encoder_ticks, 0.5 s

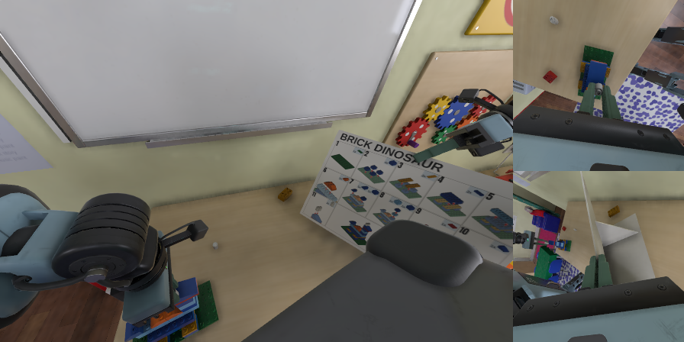R joints 145 117 -90 101 -54 98 -15, 288 -553 320, 43 59 -68, 32 -81 -49, 3. L joints 123 24 -97 126 -85 82 7, 340 56 178, -1 0 -100, -100 6 1, 14. Torso joints 427. Base. Camera 178 -40 565, 67 -36 -65, -47 -88 0
3692,3378,1025,3196,1428,3160,1881,3,3451,2323,942,3480,1080,2984,2133,14,427,0,0,2048

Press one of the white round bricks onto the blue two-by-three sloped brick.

3692,3377,1025,3194,1431,3162,1882,0,3445,2322,938,3481,1072,2981,2135,0,427,0,0,2048
